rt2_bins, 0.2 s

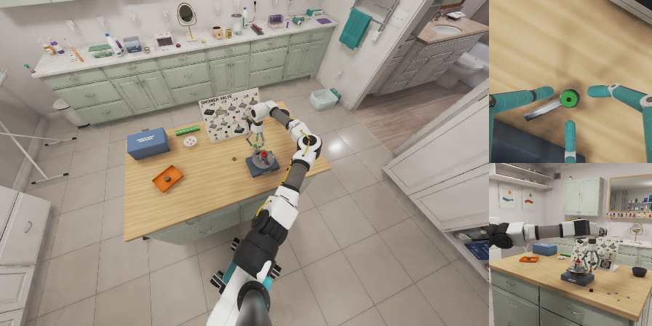R 366 -733 918, 0 0 -100, -67 -75 0, 51, tips 0 -32 199, 28 16 200, -28 16 199. Base. Head -59 58. Camera 56 -72 1838, 27 -45 -85, -85 -52 0

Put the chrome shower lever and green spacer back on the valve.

0 128 128 122 128 128 124 187 128 131 128 125 126 128 132 126 128 128 128 128 128 128
